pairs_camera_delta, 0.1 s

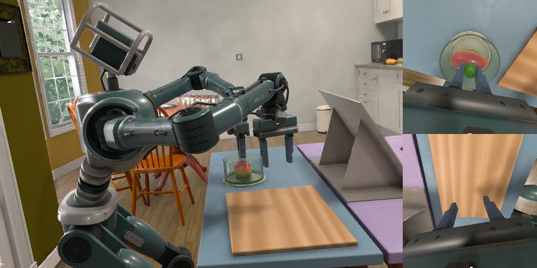R 209 72 1003, 11 98 19, -96 15 -22, 60. L 146 70 1310, 11 97 20, 9 19 -98, 24. Base. Camera 1199, -11 -97 -19

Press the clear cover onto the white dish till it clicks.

R: position x=+0 y=+0 z=+0 | L: position x=+2 y=+16 z=+4 rotation rx=-0.5 ry=+0.0 rz=+0.1 grip=-3 | base forward=+0 left=+0 turn_left=+0.0
